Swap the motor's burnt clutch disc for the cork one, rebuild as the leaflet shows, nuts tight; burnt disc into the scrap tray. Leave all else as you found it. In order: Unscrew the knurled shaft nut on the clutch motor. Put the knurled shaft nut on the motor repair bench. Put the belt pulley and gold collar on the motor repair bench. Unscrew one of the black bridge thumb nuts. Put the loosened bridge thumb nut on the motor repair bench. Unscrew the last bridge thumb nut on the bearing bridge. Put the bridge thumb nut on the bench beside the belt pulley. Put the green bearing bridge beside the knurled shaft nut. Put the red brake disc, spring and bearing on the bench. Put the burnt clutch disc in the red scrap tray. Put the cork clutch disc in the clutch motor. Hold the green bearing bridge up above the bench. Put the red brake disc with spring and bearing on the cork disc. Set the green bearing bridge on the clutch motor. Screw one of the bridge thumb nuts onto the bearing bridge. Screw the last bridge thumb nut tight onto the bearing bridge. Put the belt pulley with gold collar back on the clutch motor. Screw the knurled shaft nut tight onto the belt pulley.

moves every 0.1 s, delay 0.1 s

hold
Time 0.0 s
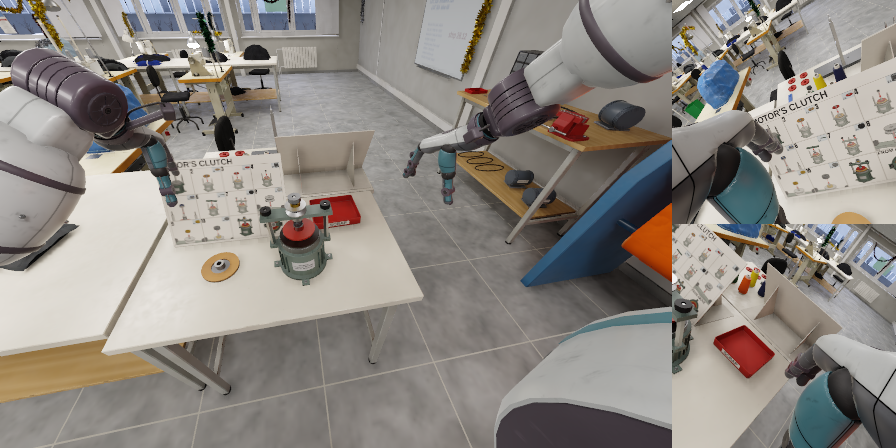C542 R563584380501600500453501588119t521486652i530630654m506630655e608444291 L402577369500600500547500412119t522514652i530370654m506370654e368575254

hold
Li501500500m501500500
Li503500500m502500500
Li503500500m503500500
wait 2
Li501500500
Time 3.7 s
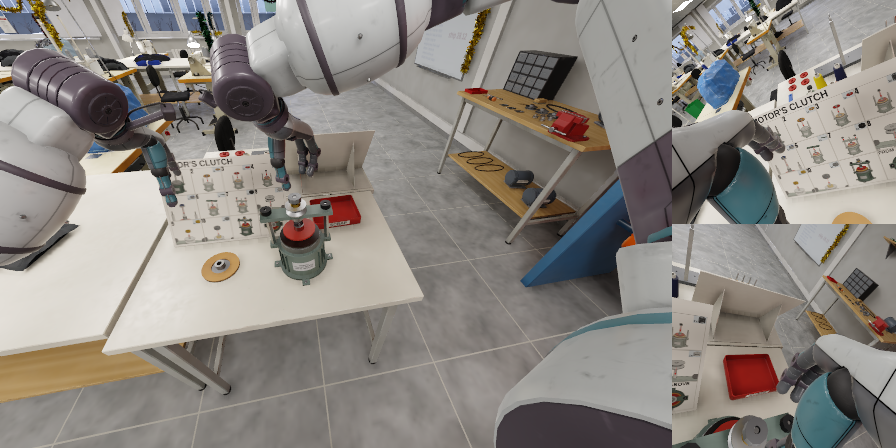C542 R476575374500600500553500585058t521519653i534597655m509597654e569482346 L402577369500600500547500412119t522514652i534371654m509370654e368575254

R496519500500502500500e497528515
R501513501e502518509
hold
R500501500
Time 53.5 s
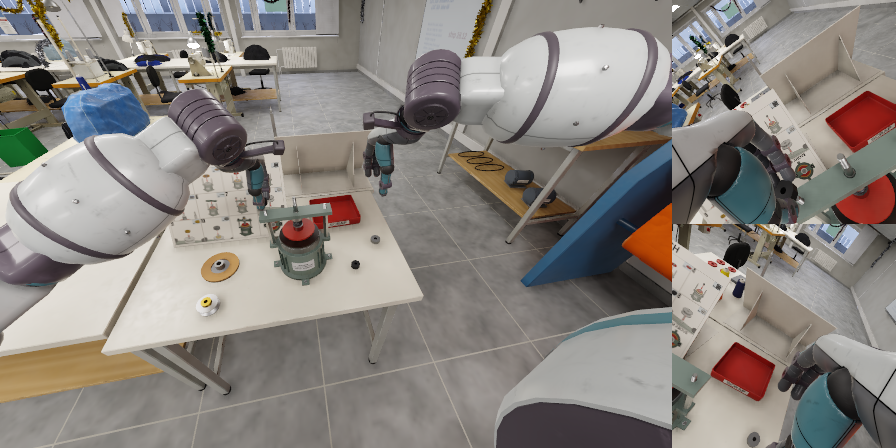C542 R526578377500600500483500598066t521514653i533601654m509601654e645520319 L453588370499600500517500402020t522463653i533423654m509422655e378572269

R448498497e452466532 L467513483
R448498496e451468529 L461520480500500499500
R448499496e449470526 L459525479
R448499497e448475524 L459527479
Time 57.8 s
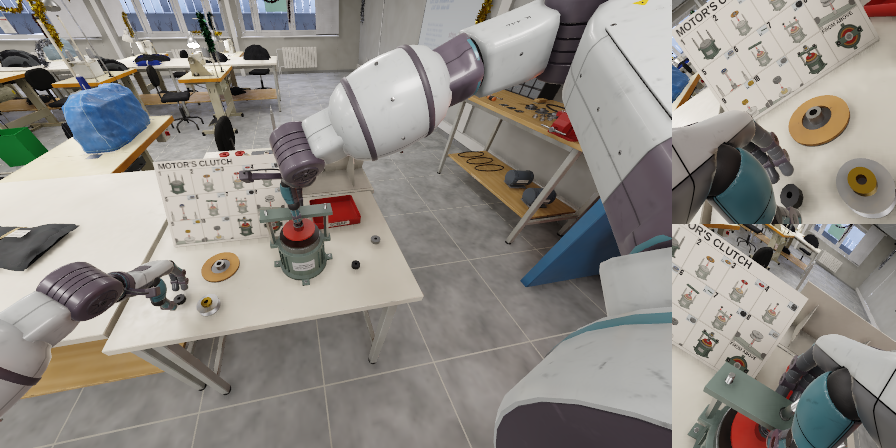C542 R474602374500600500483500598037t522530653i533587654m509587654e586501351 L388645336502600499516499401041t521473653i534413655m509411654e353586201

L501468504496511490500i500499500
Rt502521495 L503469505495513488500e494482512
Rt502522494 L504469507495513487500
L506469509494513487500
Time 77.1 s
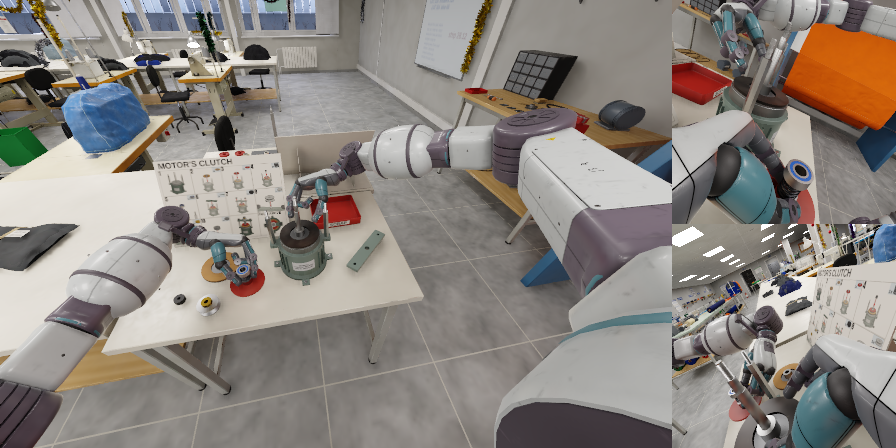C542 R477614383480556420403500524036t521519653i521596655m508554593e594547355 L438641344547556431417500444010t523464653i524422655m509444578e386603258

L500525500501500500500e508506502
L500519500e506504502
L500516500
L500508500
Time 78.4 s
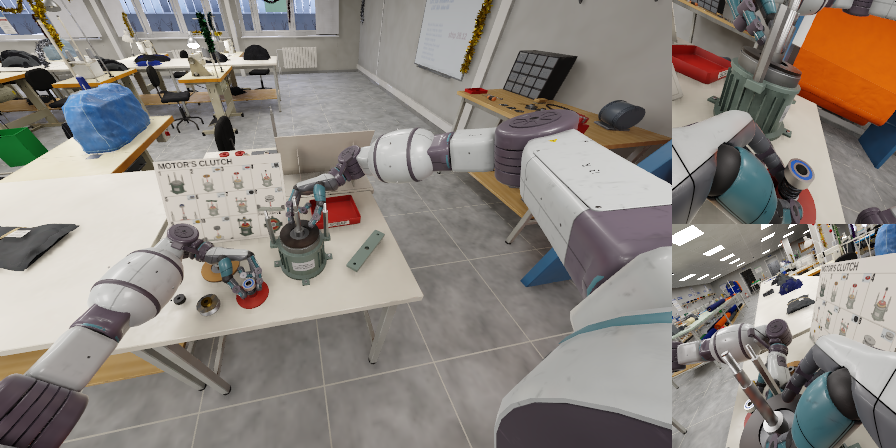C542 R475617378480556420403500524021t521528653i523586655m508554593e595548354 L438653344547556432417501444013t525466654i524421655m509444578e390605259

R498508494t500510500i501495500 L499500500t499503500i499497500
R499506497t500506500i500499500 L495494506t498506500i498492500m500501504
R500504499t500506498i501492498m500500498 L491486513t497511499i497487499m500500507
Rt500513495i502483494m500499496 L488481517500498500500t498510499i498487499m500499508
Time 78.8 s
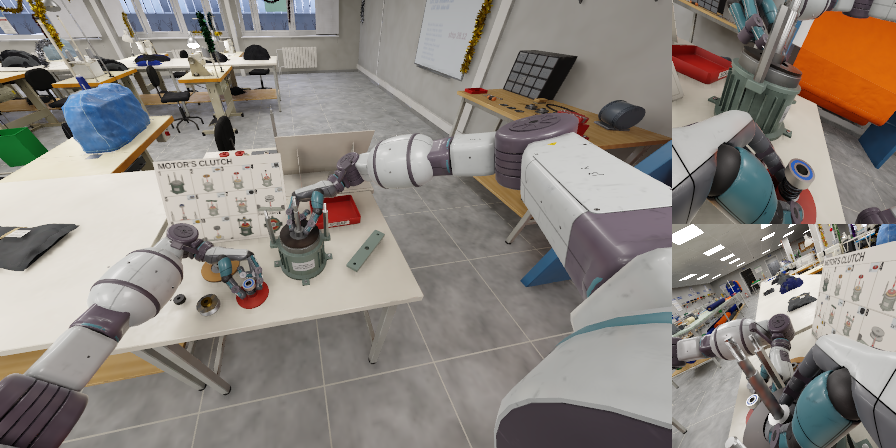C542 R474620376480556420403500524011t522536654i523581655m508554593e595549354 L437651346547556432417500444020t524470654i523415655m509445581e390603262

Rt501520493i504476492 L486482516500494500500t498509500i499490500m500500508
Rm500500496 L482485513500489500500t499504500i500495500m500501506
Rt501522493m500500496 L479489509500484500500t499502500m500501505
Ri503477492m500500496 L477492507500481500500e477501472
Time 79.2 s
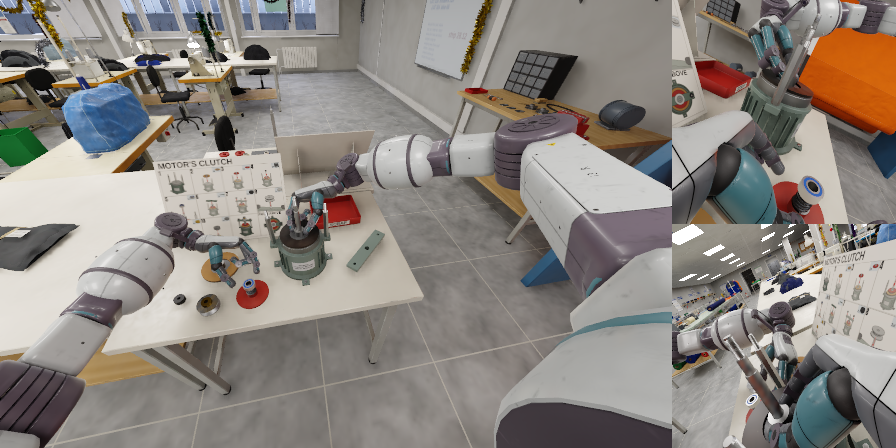C542 R474620375480556420403500524009t523536653i524578654m509554588e595549354 L430644352554556437424500435035t522480653i522404655m509445590e386601260

Rt500521493m500500496 L475494505500481500500m500500502
L474494505500481500500
Rm500500496 L475496504500480500500
L475496504500480500500
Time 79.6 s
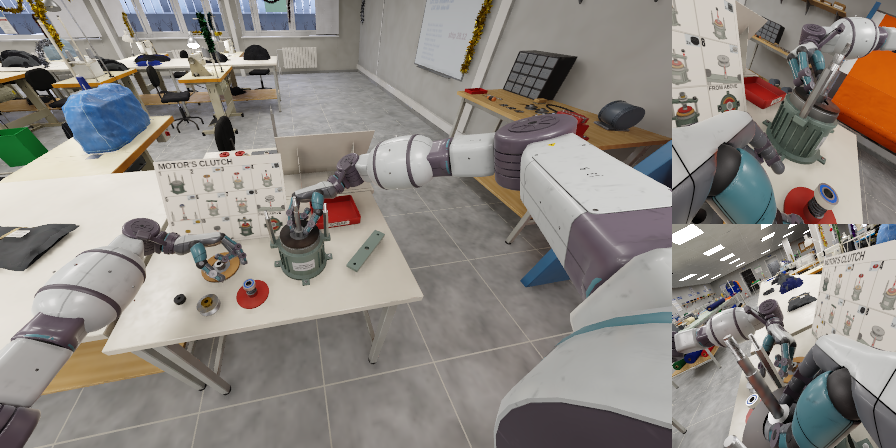C542 R474620375480556420403500525009t523537653i523578654m509554584e595549354 L421642355569556454445500417035t521480653i522403654m509446593e378602247

Rm500500496 L475496503501480500500
L475497503501480499500
L475498503500481499500e485503467
Rm500502499 L475498503500481500500e485501468
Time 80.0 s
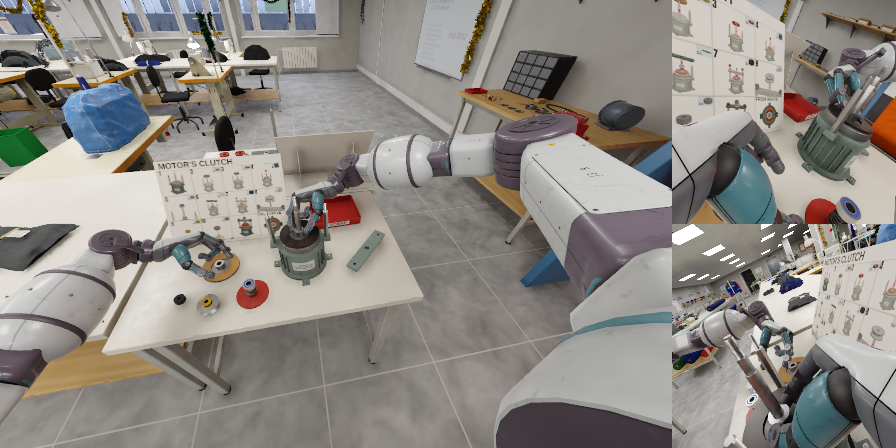C542 R474620375480556420403500525009t522537653i523578654m509554580e595549354 L412640358578556473467500405035t521480653i522403654m509446593e373604237

L476499503500481500500e487501468
L476499503501480500500e490501469
L476500503501480500500e491501470
L477501503500480500500
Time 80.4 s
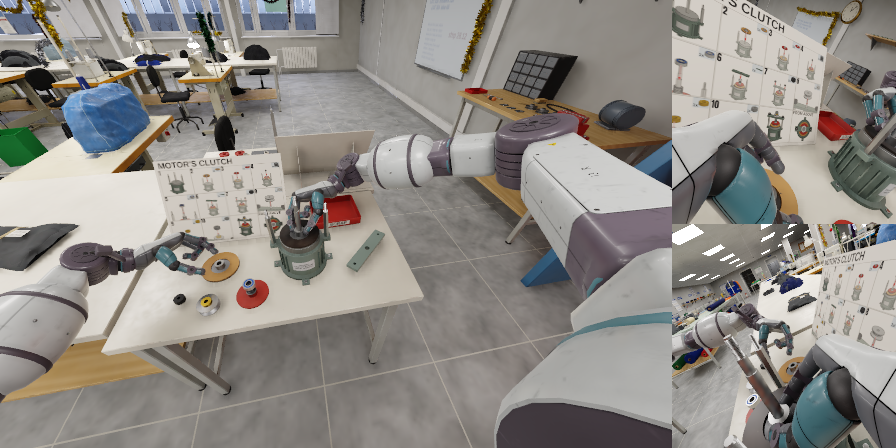C542 R474620375480556420403500525010t522536653i523578654m509556579e595549354 L400639360583556499498500400035t521480653i522403654m509446593e367604222

L479504503500481500500
L486507505501483500500
L496512506501486500500
L507516506500491500500
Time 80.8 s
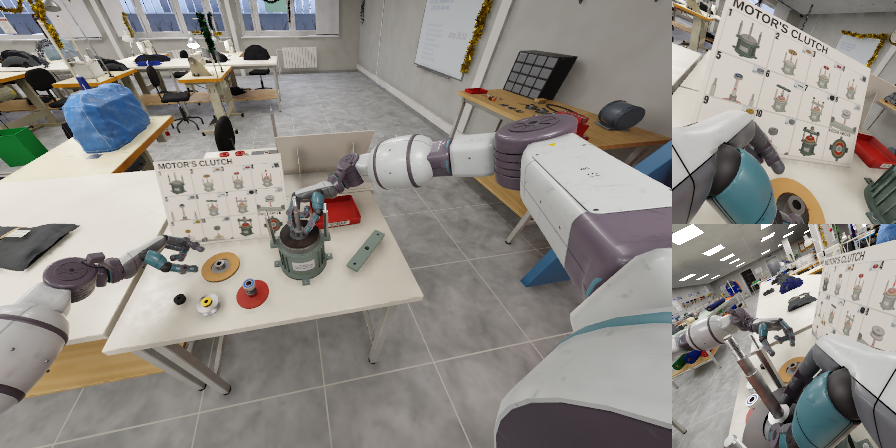C542 R474620376480556420403500525010t522536653i523578654m509556579e595549354 L393640363581556518521500402035t521480653i522403654m509446593e365604215

L513515505
L510511503
L504505501
hold
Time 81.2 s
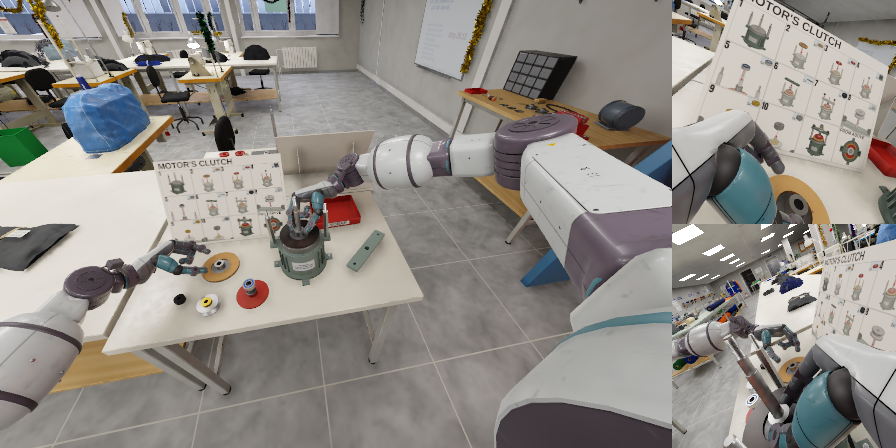C542 R474620375480556420403500525010t522537653i523578654m509556579e595549354 L396646365579556524529500404035t521480653i522403654m509446593e366607213

hold
R500490500 L495495498
R500478500 L490491496
R500466501 L493494497
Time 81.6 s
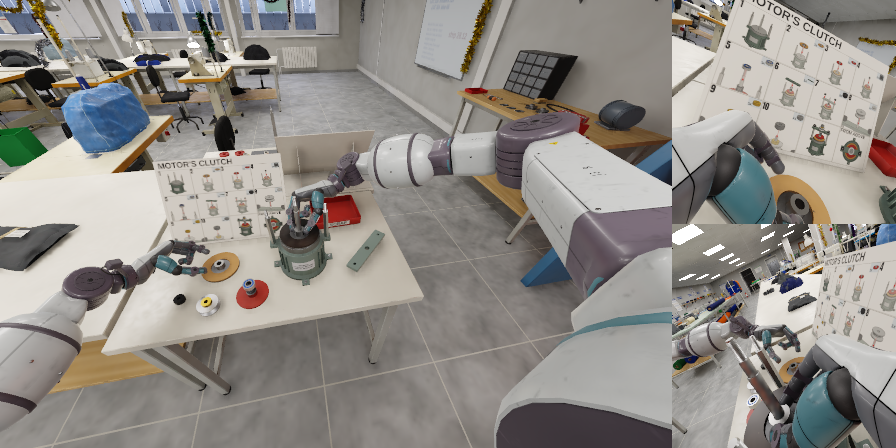C542 R474618375480556420403500525010t520537652i523578654m509556579e596548354 L395645364579556524529500404035t521480653i522403654m509446593e366606212

R500463500 L501501498500501499500
R500461501 L508507501e502502502
R500462502 L509509503
R500462501 L506506502
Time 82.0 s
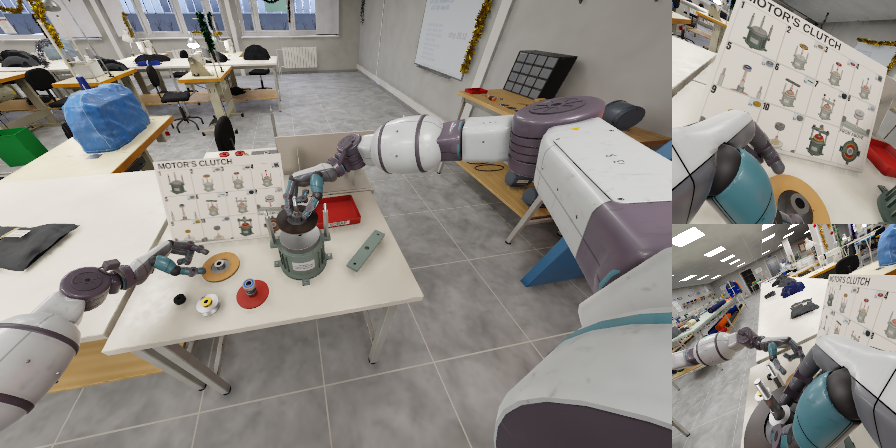C542 R474603375480556420403500525010t520536652i523578654m509556579e599541353 L396645364580555523528500404035t521480653i522403654m509446593e366606213

R500463501
R499463501
R499464500499500500500
R501466502499501500500
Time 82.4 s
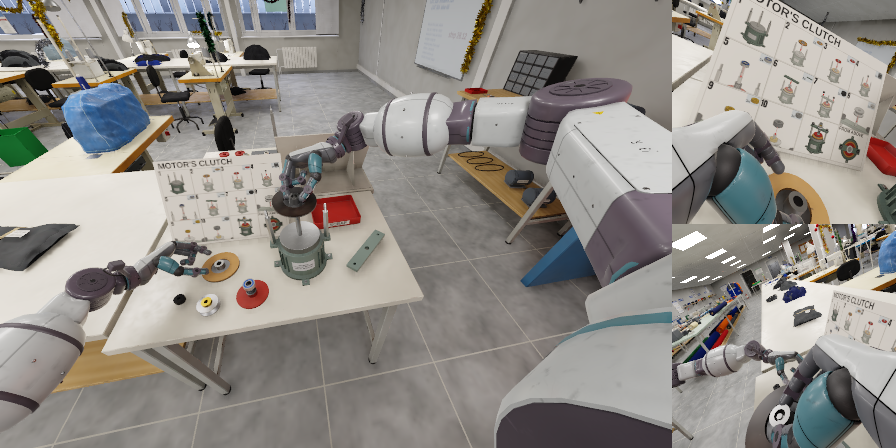C542 R474588376480556420403500525010t519536652i523578654m509556579e601534352 L397646364580555523528500404035t521480653i522403654m509446593e366607213

R503471506500504500500
R508481516500509500500t505521494
R514493526499514500500
R517503532499517501500
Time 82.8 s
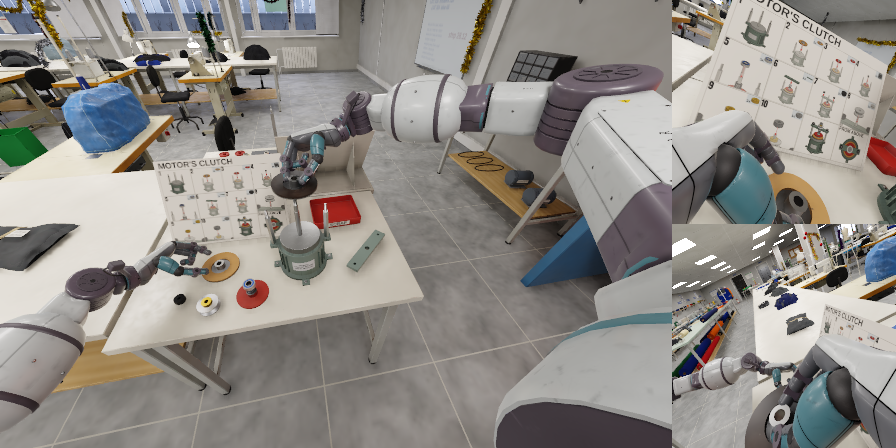C542 R477578382470556423407501536010t520536652i523578654m509556579e607529349 L397647364580555523528500404035t521480653i522403654m509446593e366607213

R517509534500519501500
R517513534500519500500
R516514532500519500500
R515517531501519500500
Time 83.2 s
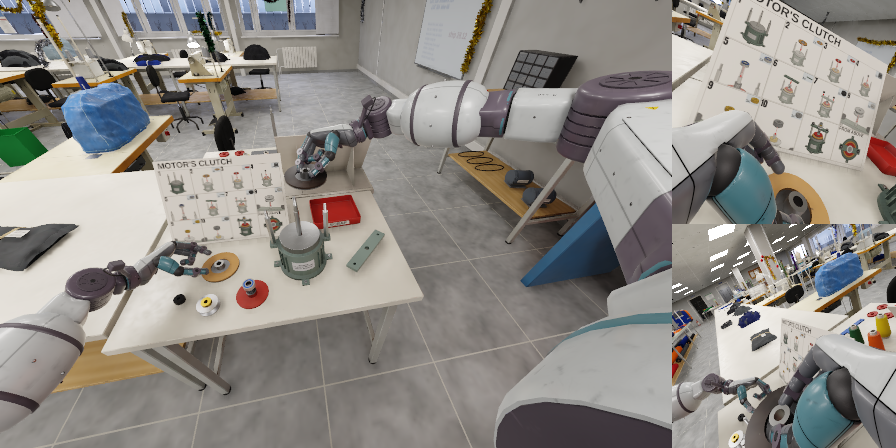C542 R482582395453556432418501557010t520536652i523578654m509556579e613531346 L397646364580556523528500404035t521480653i522403654m509446593e366607213

R516519530501519500500
R515521529500519500500
R514522528500519500500
R513524526501519500500
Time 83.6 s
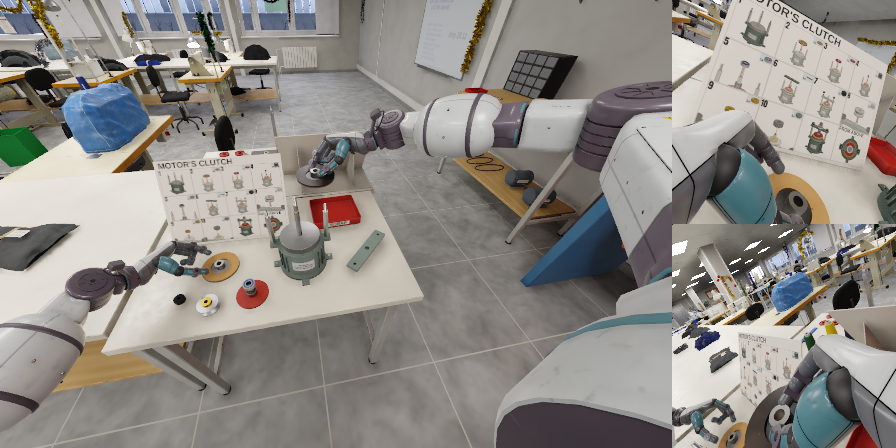C542 R488591410434555449439501579010t520536652i523578654m509556579e620534342 L397646364580556523528500404035t521480653i522403654m509446593e366607213

R513526525501519499500
R513528524500519499500
R512529522500519500500e505512497
R510531520501519500500t505522494e506515496
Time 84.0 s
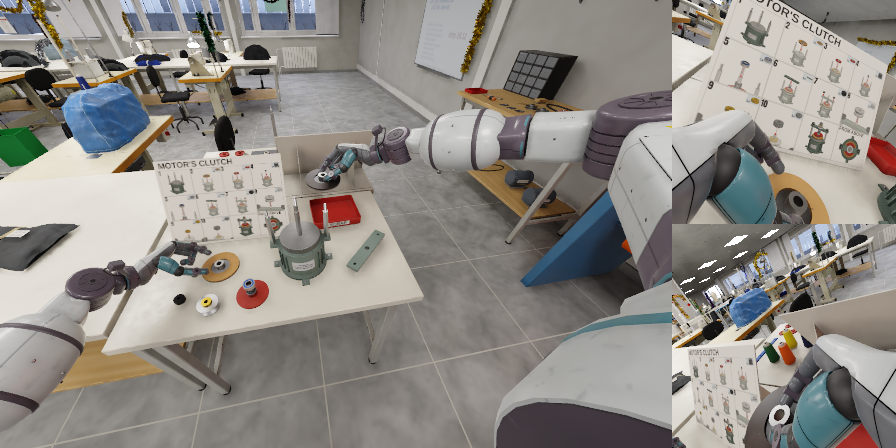C542 R493603422423556469463501593010t520536652i523578654m509556579e623538340 L397647364580556523528500404035t521480653i522403654m509446593e366607213

R509532518501519500500e503512498
R508534516501519500500e496505503
R506533514501519500500e491495506
R504536510500519500500e480486513
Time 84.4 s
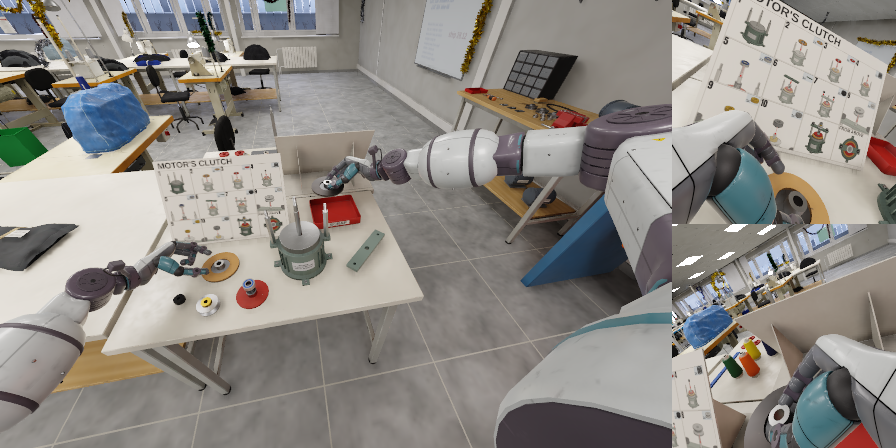C542 R496617430418556491489501599010t521536653i523578654m509556579e622540341 L396646364580556523528500404035t521480653i522403654m509446593e366606213

R503538507500519500500e472480517
R502537505501519499500e462476521
R502539503501518499500e457481522
R501535501501514499500e460489519
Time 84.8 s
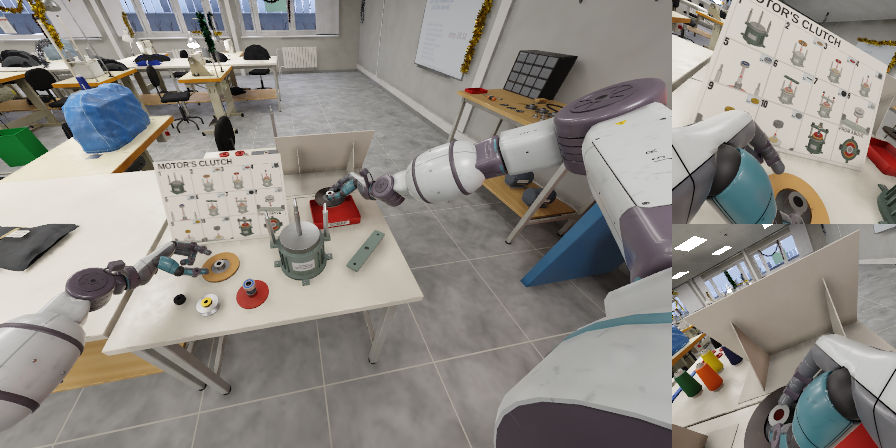C542 R498633433418555513516500599010t521536653i523578654m509556579e609534348 L397647364580556523528500404035t521480653i522403654m509446593e366607213

R500530500500509499500e469498514
R499517499e479499509
hold
hold
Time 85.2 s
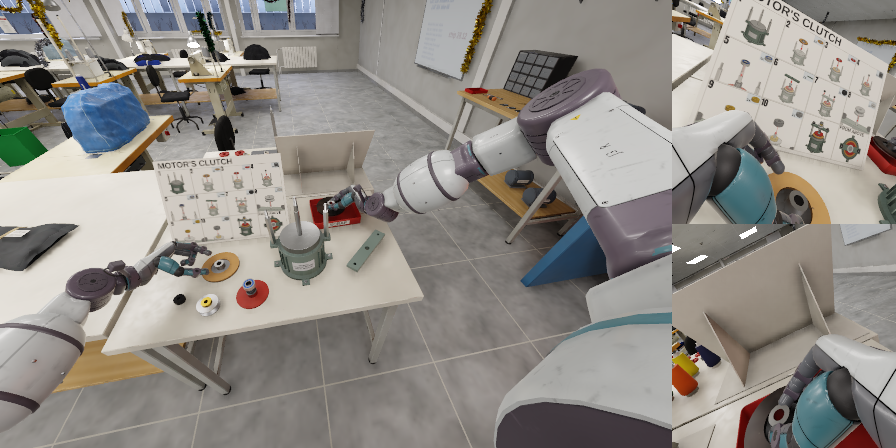C542 R498642433419556519524500597010t521536653i523578654m509556579e601534352 L397647364580556523528500404035t521480653i522403654m509446593e366607213

hold
hold
R500500500
R500504500 L504502501t500497500i500503500
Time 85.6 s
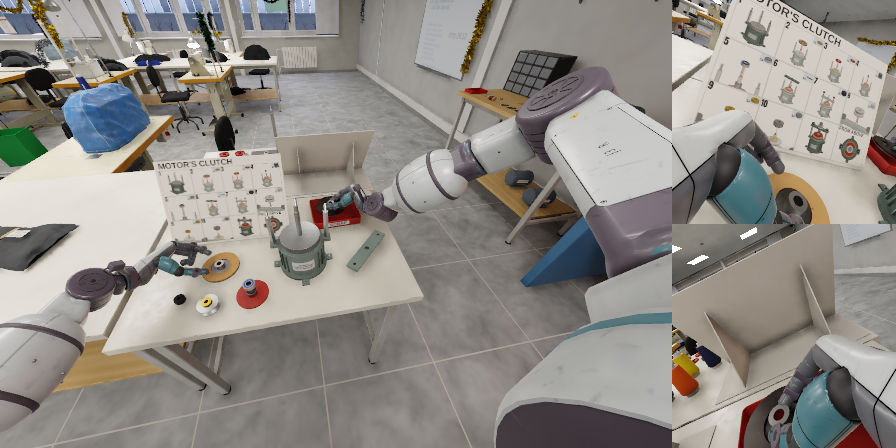C542 R498642434420556520524500597011t521536653i523578654m509556579e600533352 L397647364580556523528500404035t521480653i522403654m509446593e366607213

R500511501e488503505 L510506502t500493500i500506500
R500516501e485504506 L515510504t500490500i501509500
R499517501 L515511505500499500500t500489500i501511500
R500517501 L512510503t500490500i501511500
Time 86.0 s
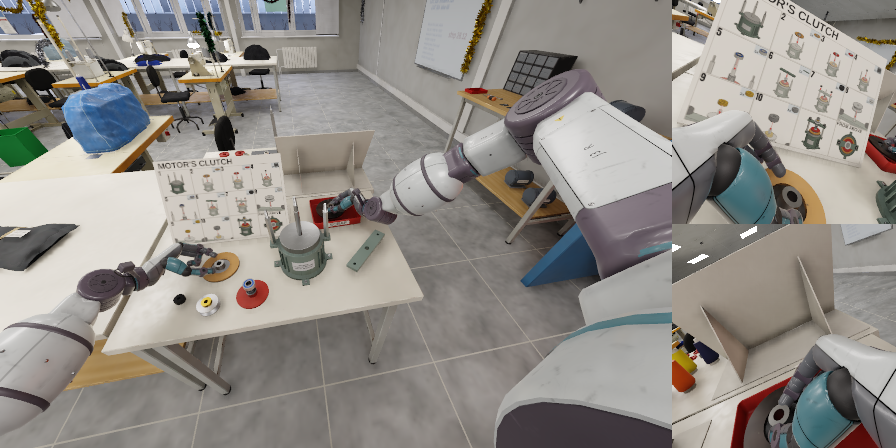C542 R498647434420556519524500597011t521536653i523578654m509556579e597534354 L401650366580555523528500404024t522473653i522411654m509446593e367608214

R500515499 L508508501t500491500i501511500
R500509499501501500500t505522493i504478493 L504506500t500491500i501510500
R500504499 L501505500t500500499i500501500
Lt500492497i501509497m500500497
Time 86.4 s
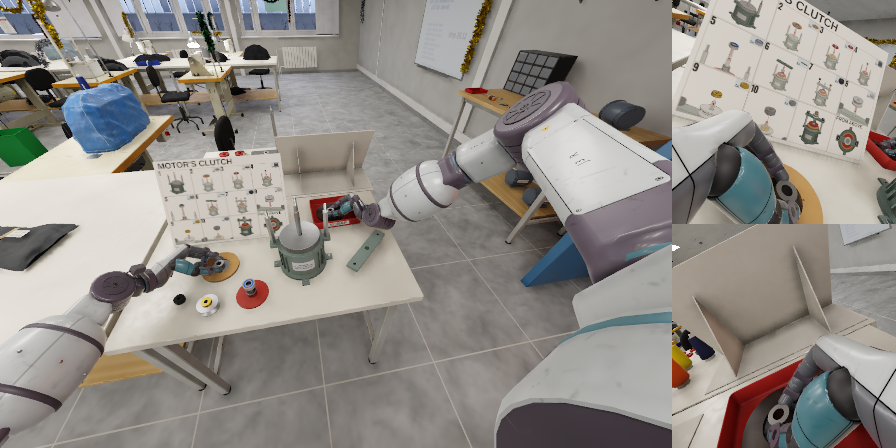C542 R498652434420556520524500597010t523536653i524578655m509556579e594539355 L404653367580556524529500404011t522465654i523420655m509446593e369610215

Lt501483495i503517494m500501496
R500501500 Lt501480494i504521493
Lt501478494i504521493m500500496
Lm500500496
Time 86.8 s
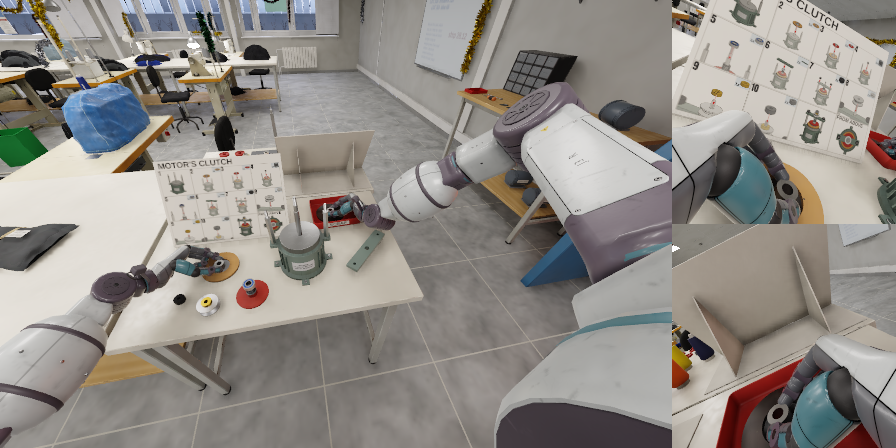C542 R498652434420556521524499597010t524536653i524578655m509556579e594539355 L404653367580556524529500404009t523463652i524421654m509446589e369610215

Lm500500496
Li502522493m500500496
hold
Rt502521494 Lm500500496
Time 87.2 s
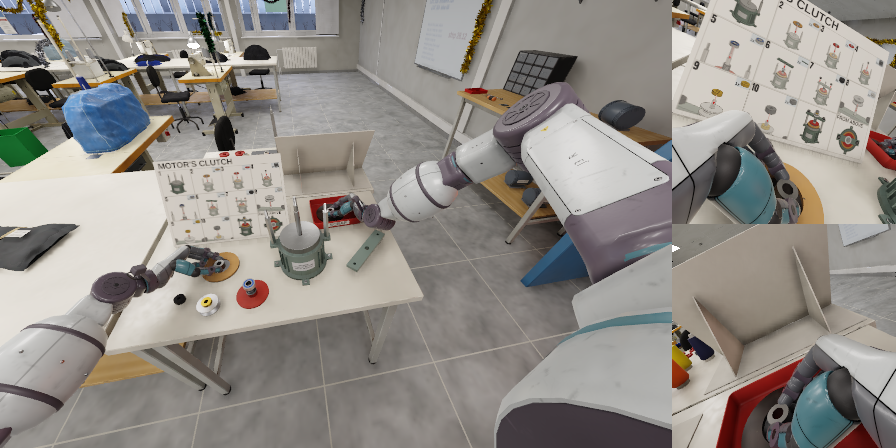C542 R498652434420556521524499597010t524536653i524578655m509556579e594539355 L404653367580556524529500404009t523463653i523421655m509446583e369610215

hold
Lm500499497
hold
hold
Rt500511497i501488496 L500491500
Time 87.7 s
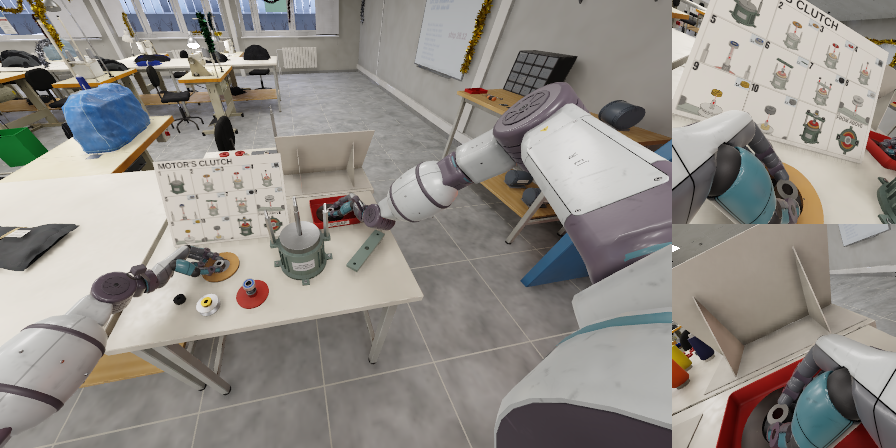C542 R498652434420556521524499597010t524536653i524578655m509556579e594539355 L404653367580556524529500404009t522463653i523421655m509445579e369610215

Rt500501500i500499500 L500480500
R500500500t500499500i500501500 L500470501500502500500
L500466501500504500500e490484504
Rt500499500i500501500 L502459502500509500500e491483511
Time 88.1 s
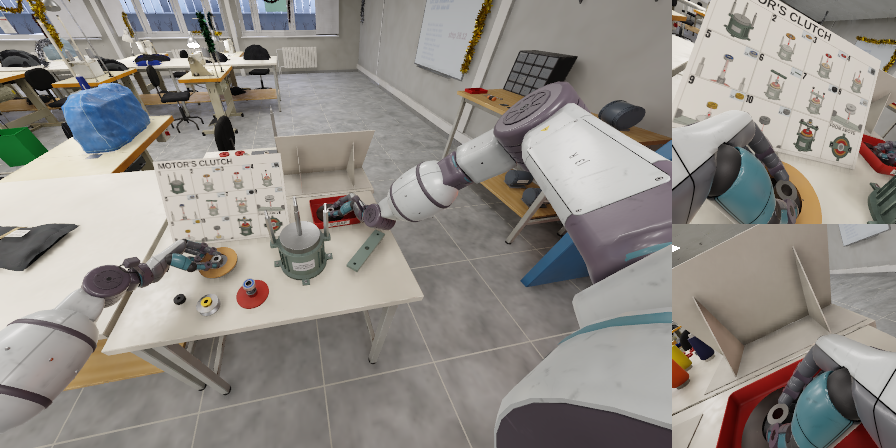C542 R498652434420556520524500597013t524535653i524580655m509556579e594538355 L404643366580556522527500404009t520463653i523421655m509445579e366605215

R500499500t500499500 L506454503500513500500e494483519
R504490499t500494500i500505500m500500501 L511450504500516500500e497483526
R508480498t498490500i498509499m500499506 L515449505500518500500e499482530
R512474497t498493500m500500507 L520450505500518500500e501482534
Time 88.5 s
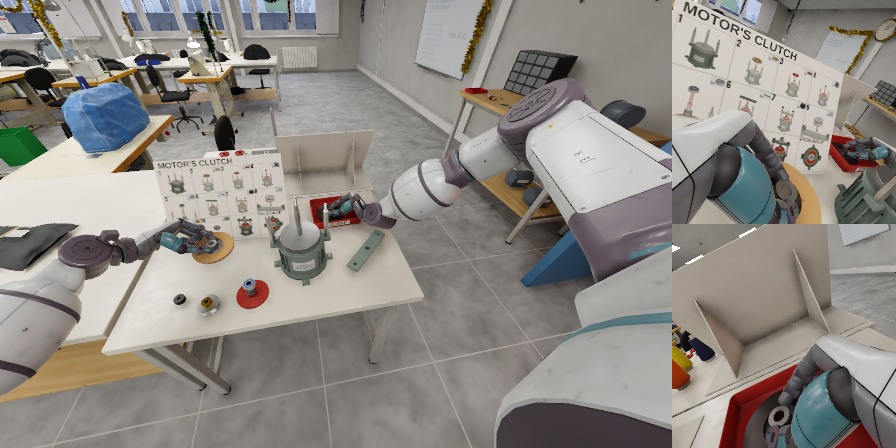C542 R499649434420556521525500597017t524532653i524583655m509556579e596537354 L408626367583556507509500400009t520463653i523421655m509445579e364600221

R513473496500498499500t498498500i498504500m500500507 L524452505500518500500e504482536
R512474494502493495500m500500507 L528454506500518500500e507482538
R512477491503489490500i500499500m500499506 L531456507500518500500e509481540
R511481486504487488500m500499505 L534459508500518500500e512482541
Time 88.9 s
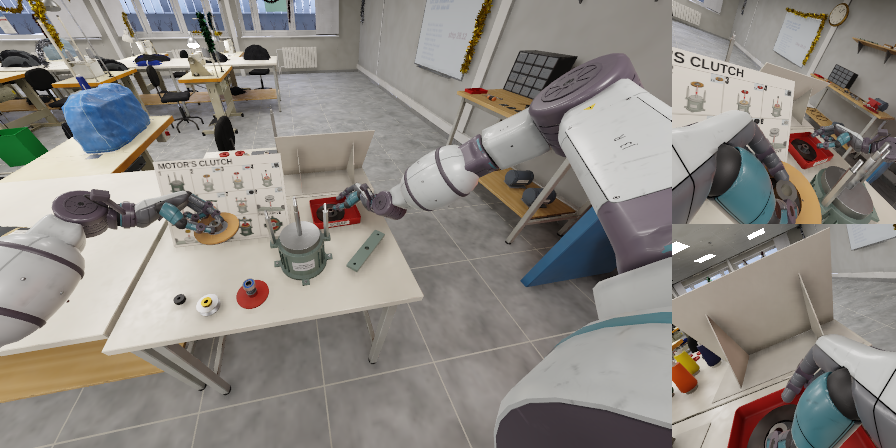C542 R505638431423562516516495599024t522528653i522589655m509555590e605526350 L420604369581556483480500402009t520463653i523421655m509445579e366591240

R511483483504486488500i500499500m500500502 L536461507500518500500e515482542
R512486481504486488500m500500501 L539463507500517500500e517482542
R511486480504486488500 L541464508500517500500t505479494m500499499e520481543
R510488479504486488500 L543468508499517500500e524481544
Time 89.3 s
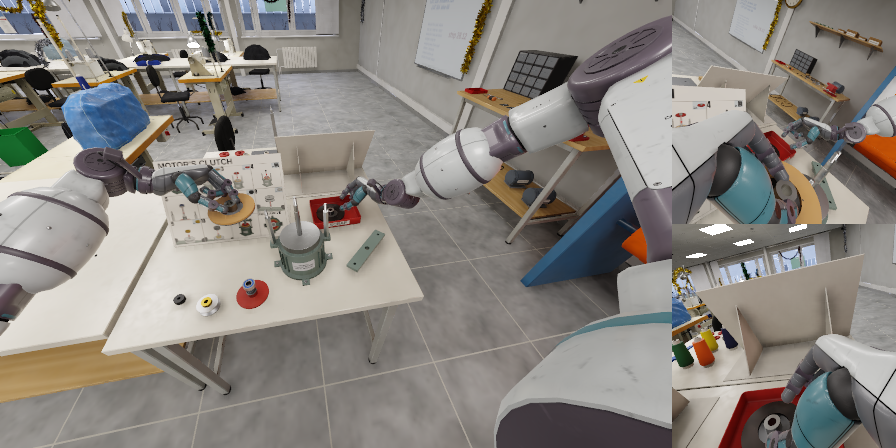C542 R510632424431572507498488599023t522528653i522589655m509555592e610518346 L433590370575556466459500409010t520463653i523421655m509445579e371585253

R509488479504486488500 L545470508499518500500e528480544
R509489478503486488500 L547474508500518500500e531480543
R509490478503486488500 L548477508500517500500e535481542
R508490477504486488500 L550482508500517500500e540483541
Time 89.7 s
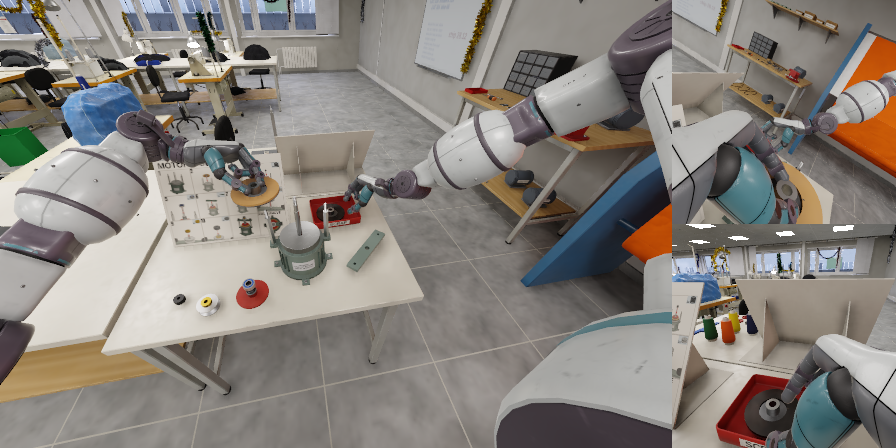C542 R514628414444583499476485596023t522528653i522589655m509555592e614508341 L452578373564556447437500423010t521463653i523421655m509444578e383577271

R508491477504486488500 L550488507500517500500e542484539
R509492476504486488500 L543502506500515500500e539490532
R508492476504486488500 L531512505500512500500
R507492476504486487500 L517519503500508500500
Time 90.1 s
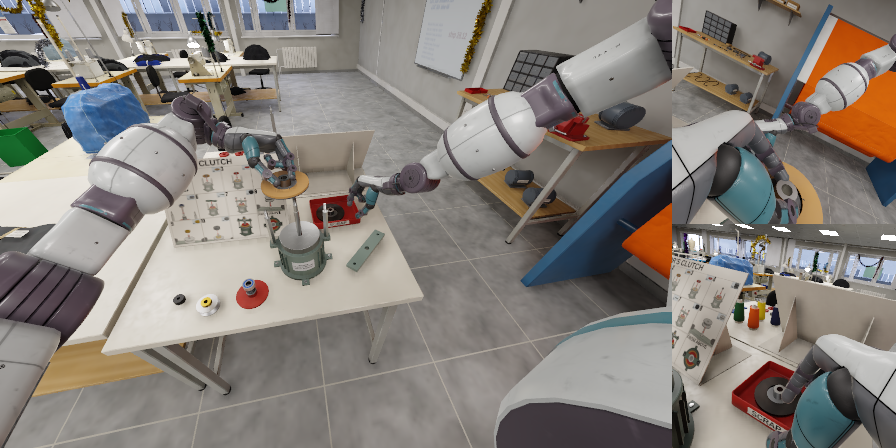C542 R519624403462592495452485586023t522528653i522589655m509555592e614496336 L472577375549556433419500441010t521463653i523421655m509444578e402571290

R506492476503486487500 L506519501500504500500
R506492475503486487500 L500513500
R507493475504486488500
R508493475504486488500
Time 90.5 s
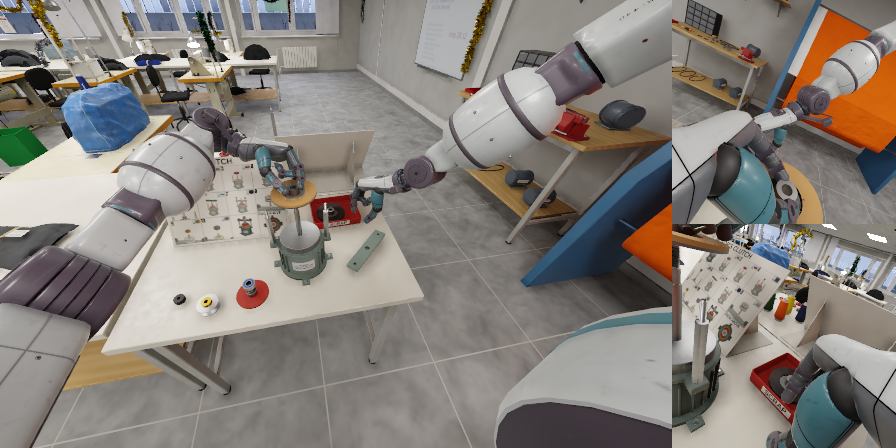C542 R524621392480598496433490574023t522528653i522589655m509555592e610484333 L474582375547556431417500444010t521463653i523421655m509444578e407572291

R508494475504486488500
R507494476503487488500
R506495478503488488500
R503497486502492492500
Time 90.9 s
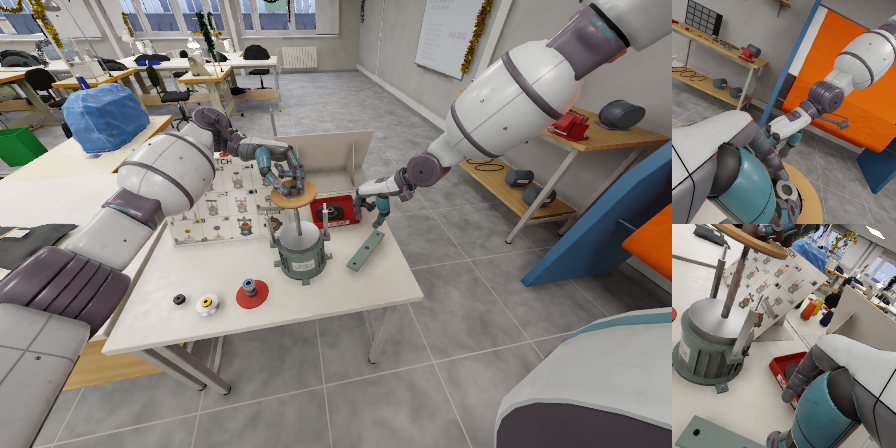C542 R528619383498600500419498559023t522528653i522589655m509555592e601472329 L474582375547556431417500444010t521463653i523421655m509444578e406572291

hold
hold
hold
R500500500
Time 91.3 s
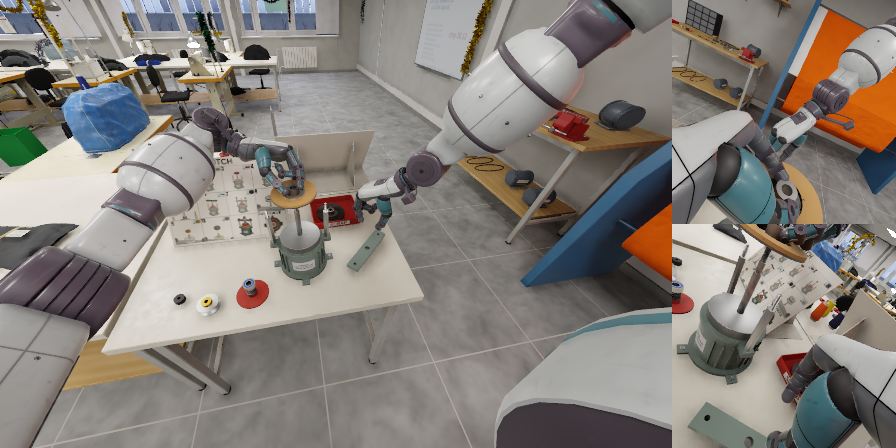C542 R529619381501600500418500557023t522528653i522589655m509555592e599470329 L474582375547556431417500444010t521463653i523421655m509444578e406573291

hold
R499499499 L498499499
R499499499
L500499499
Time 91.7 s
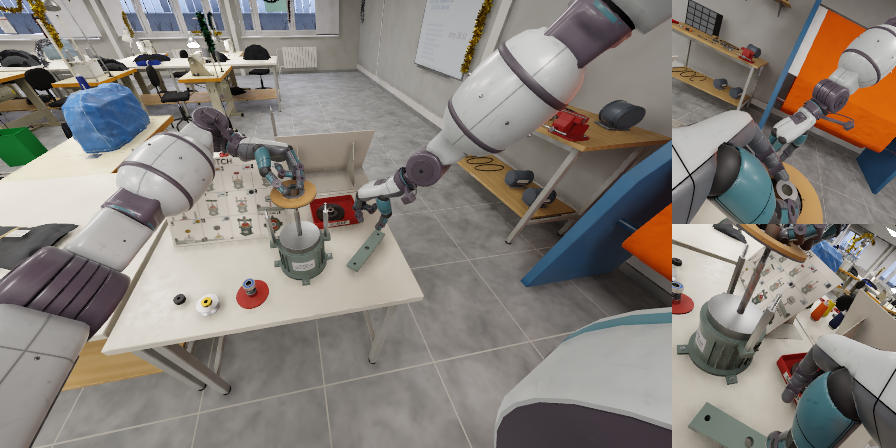C542 R528619381501600500418500557023t522528653i522589655m509555592e600470329 L473582375547556431417500444010t521463653i523421655m509444578e406573291

hold
L500499500
hold
Rt500499500i500502500m500500501
Rt500490502i501512502m499501513
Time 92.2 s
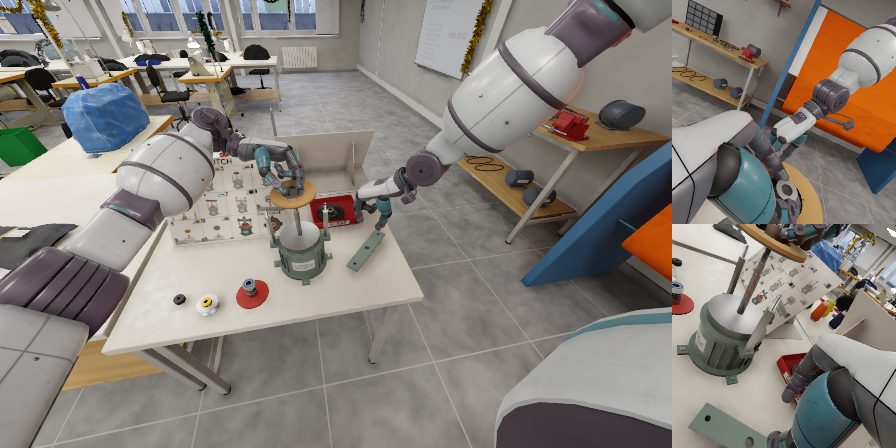C542 R528619381501600500418500557024t522528653i522589655m509554592e599470329 L473582375547556431417500444010t521463653i523421655m509444578e406573291

Rt499476502i505526502m498516541
Rt500466500i509534500m498550557
Rt500469497i507528497m500564546
Ri507516497m502556520
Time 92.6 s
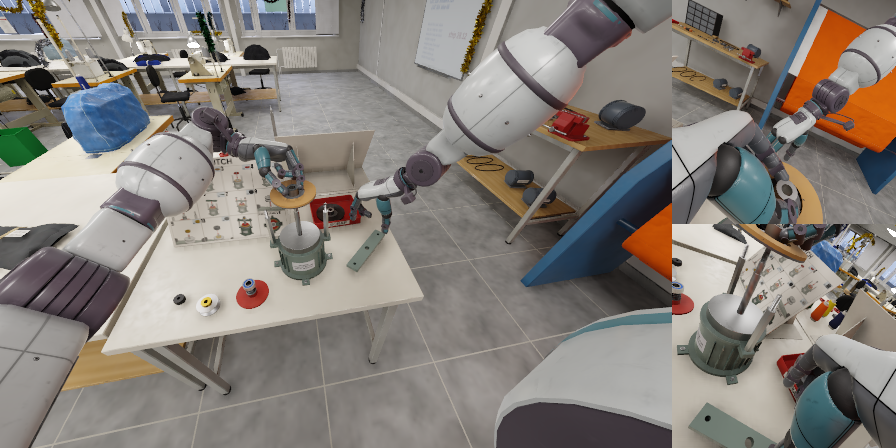C542 R528619381501600500418500557082t521499655i529620656m506584646e599470329 L473582375547556431417500444010t521463653i523421655m509444578e406573291

Rm502533503
hold
hold
hold
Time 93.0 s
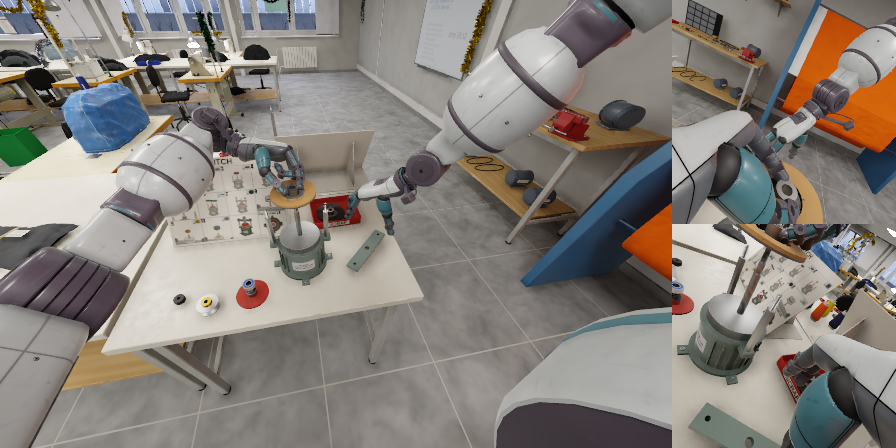C542 R528619381501600500418500557119t521487652i534630654m509630655e599470329 L473582375547556431417500444010t521463653i523421655m509444578e406573291

R500508499t500507501i500496501m501497499 L500508500500500501500
R500518499t500511501i500493501m501493499 L501516501499500501500
R500529500t500513501i500491501m500490500 L501522501498500501500
R500534501t500511500i500490500m500490500e488521520 L500521501
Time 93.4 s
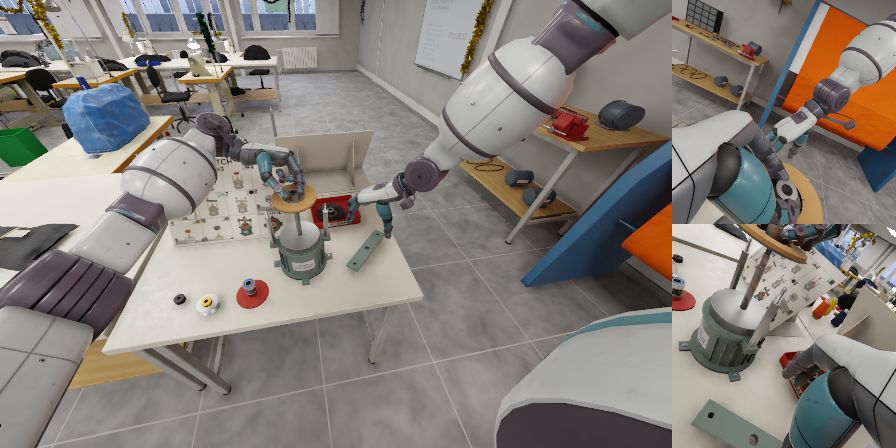C542 R528625381501600500418500557105t521497653i534623655m509623654e594473333 L474588375546555431417498444010t521463653i523421655m509444578e407575291

R501534500t500510500i500490500m500489500e495525519 L499521501499500502500
R501531500t500510500i500490500m500489500e498526517 L500518500
R501524500i500490500m500489500e499522513 L501510499
R501519499t500506500i500489500m500489500e499516509
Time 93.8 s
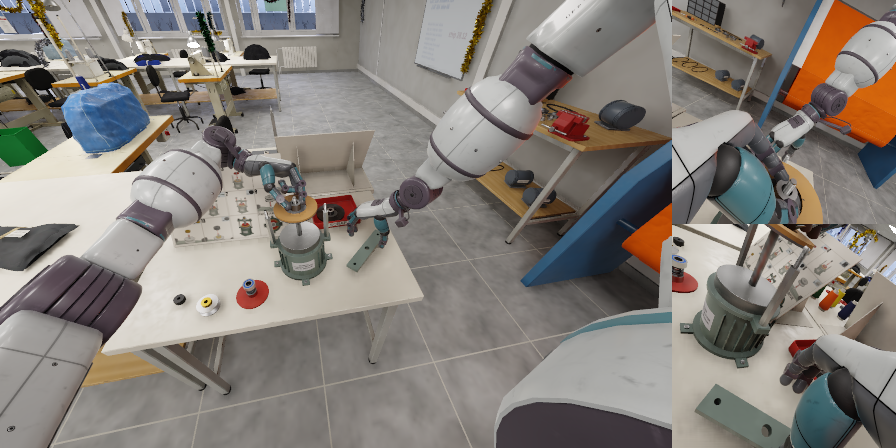C542 R528638381501600500418501557082t521508653i533611655m509611654e593481339 L474596375545556430417496444010t521463653i523421655m509444578e408577291

R500510499i500496500m500495500e499508505
Rt500503500i500496500m500495500
Rt500499500i500500499m500499500
Rt500505500i500496500m500497500
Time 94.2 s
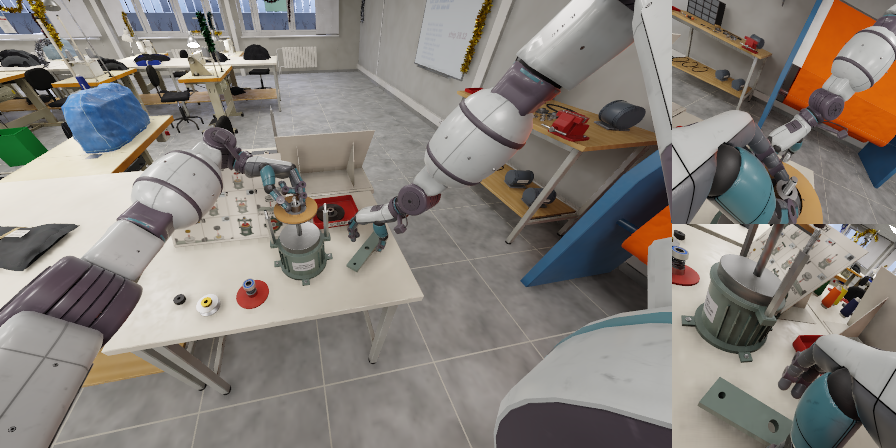C542 R528641381500600500418500557069t521513653i533603655m509602654e593486342 L474596375545556430417496444010t521463653i523421655m509444578e408577291

Rt500501500i500499500m500499500
Rt500503500i500498500m500498500
R501500500t500499500m500499500 L500499501
R501500501t499500500m500500501
Rt500499500m500501500
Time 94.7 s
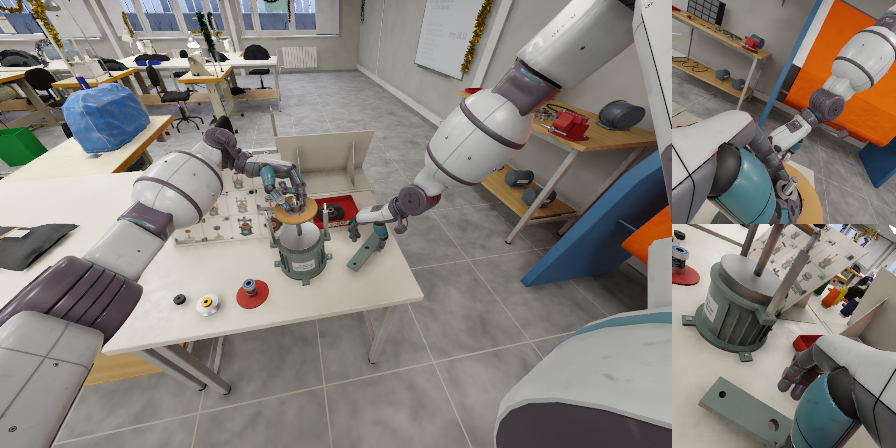C542 R529641381500600500418500557066t521515653i533601654m509601655e593486342 L474596376545556430417496444010t521463653i523421655m509444578e408577291

Rt500501500i500501500
Rt501500500
hold
L500500500
L501502499
L501503499
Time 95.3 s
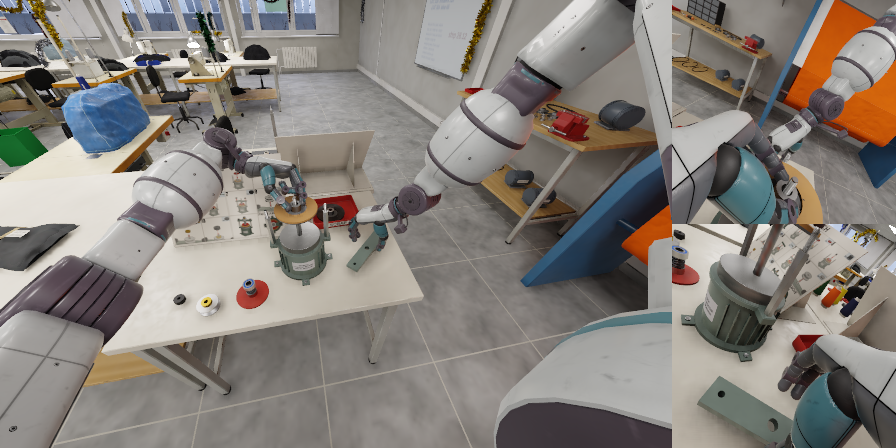C542 R529641381500600500418500557066t522515653i533601654m509602654e593486342 L474596376545556430417496444010t521463653i523421655m509444578e408578291

Rt499500500 L500504499
L499504500
L500504500
L500502500
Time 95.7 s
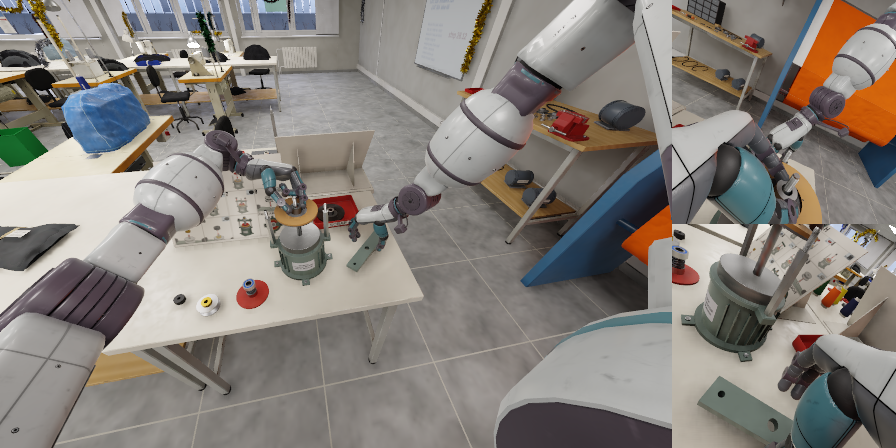C542 R529641381500600500418500557066t521515653i533601654m509602654e593486342 L474598375545556430417496444010t522463653i523421655m509444578e409578290

hold
hold
hold
R501506499t500503500i500496500m500497500 L500508500
